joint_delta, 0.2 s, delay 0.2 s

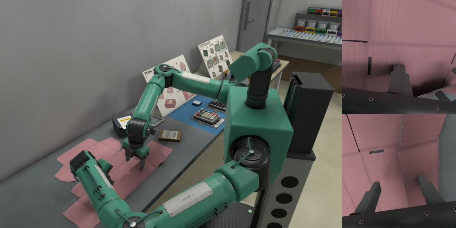R joints 101 6 -103 96 -89 81 23, 529 71 45, 16 -7 -98, -91 39 -17, 69. L joints 80 43 -84 87 110 -80 17, 611 170 15, -19 -44 -88, -37 -80 48, 0. Torso joints 474. Base. Camera 215 869 812, 15 -84 -52, -98 -18 0

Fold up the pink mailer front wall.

R492492480501474492515501 L493496493496493504500500 T497 B500500500
